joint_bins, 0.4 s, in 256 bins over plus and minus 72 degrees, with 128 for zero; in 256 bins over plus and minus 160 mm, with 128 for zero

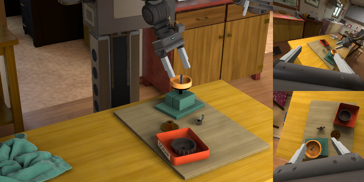R joints 110 15 -104 114 -65 -13 -18, 541 -41 179, 43 22 -88, 45 -89 0, 85. L joints 17 66 16 130 -58 7 -83, 489 331 304, 66 -69 -30, -69 -71 11, 110. Torso joints 682. Base. Camera 1750 -778 812, -80 38 -45, 43 90 0

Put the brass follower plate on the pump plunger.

118 138 122 114 137 123 108 184 127 128 129 128 128 128 128 255 128 128 128 128
